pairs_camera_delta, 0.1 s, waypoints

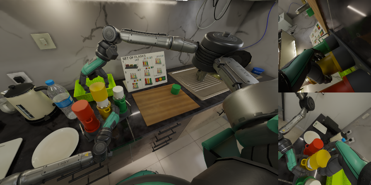R -188 -24 418, -2 74 67, -95 20 -24, 61, tips 15 9 124, 24 85 125, 7 84 125, -10 43 56, -22 42 51. L -187 117 537, -63 -38 67, -77 42 -49, 66, tips 15 -7 124, 21 -87 125, 4 -88 125, -13 -86 122, -28 -87 109. Base. Head -23 40. Camera 550, 1 -74 -67

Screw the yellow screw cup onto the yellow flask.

R: position x=+0 y=+4 z=+2 rotation rx=+0.0 ry=+1.0 rz=+0.3 grip=-16 thumb thumb_x=+1 thumb_y=+15 thumb_z=-1 index index_x=-1 index_y=-7 index_z=+0 middle middle_x=+0 middle_y=-8 middle_z=-1 ring ring_x=+0 ring_y=+0 ring_z=+0 little little_x=+0 little_y=+0 little_z=+0 | L: position x=+0 y=+0 z=-1 rotation rx=+0.1 ry=+0.3 rz=+0.6 grip=-22 thumb thumb_x=+2 thumb_y=-25 thumb_z=-3 index index_x=+0 index_y=+12 index_z=-1 middle middle_x=+0 middle_y=+6 middle_z=-1 ring ring_x=+0 ring_y=+2 ring_z=+0 little little_x=+0 little_y=+1 little_z=+0 | base forward=+0 left=+0 turn_left=+0.0 | head pan=-0.2 tilt=-0.1
